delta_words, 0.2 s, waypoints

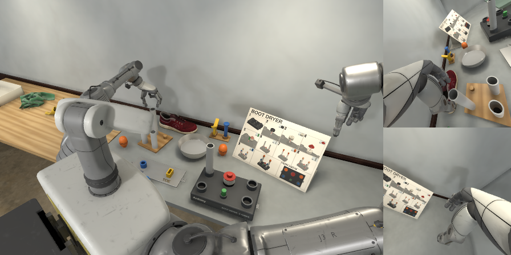R 476 474 630, 0 100 0, 74 0 67, 69, tips 12 8 134, 26 93 135, 7 94 135, -11 43 71. L -247 757 1237, 0 100 0, -100 0 -5, 50, tips 13 -17 134, 26 -84 136, 7 -84 135, -11 -43 71. Base. Camera 993, -1 60 80, 100 1 0

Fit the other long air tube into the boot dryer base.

R right 0 open 1t500500500i500500500m500500500r500500500 L right 1 near 2 open 1t499500500i500499500m500500500r500500500 B500500500
